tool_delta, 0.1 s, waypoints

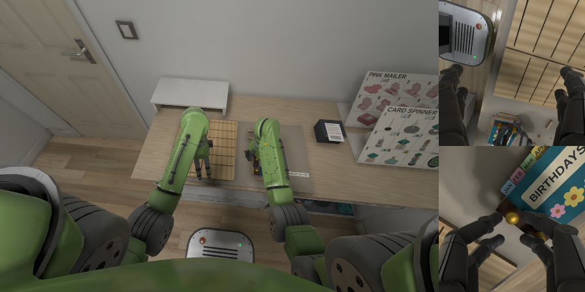R 171 753 373, 0 100 0, 60 0 -80, 23, tips 18 -20 147, 18 20 147, -18 19 146, -18 -19 146. L -72 652 324, 0 100 0, -16 0 99, 126, tips 18 74 147, 18 -75 147, -18 -74 147, -18 74 147. Base. Camera 819, 0 86 52, 100 0 0

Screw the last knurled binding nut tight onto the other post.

R500502500500500486501t500500500i500500499m500499500r500500500 L500500500501500500500t500500500i500500500m500500500r500500500 B499500500
